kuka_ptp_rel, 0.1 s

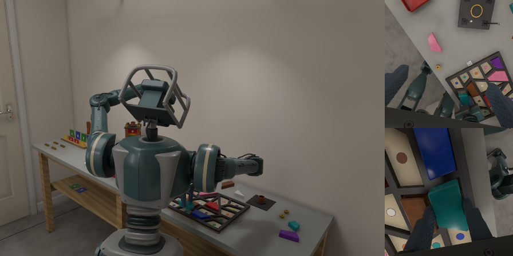R joints 75 33 -94 131 -107 90 -144, 281 -85 49, -1 -2 -100, -89 45 0, 39. L joints 124 29 -97 78 -62 105 -108, 477 149 374, 0 0 -100, 35 -94 0, 110. Torso joints 373. Base. Camera -940 -361 764, 94 21 -26, 22 -97 4

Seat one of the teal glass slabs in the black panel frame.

R: PTP_REL {A1 -0.06, A2 -0.29, A3 -0.13, A4 -0.26, A5 -0.03, A6 0.05, A7 -0.07}
R: GRIP(0.0)
L: PTP_REL {A1 -0.02, A2 0.03, A3 -0.01, A4 -0.03, A5 -0.01, A6 0.00, A7 -0.05}
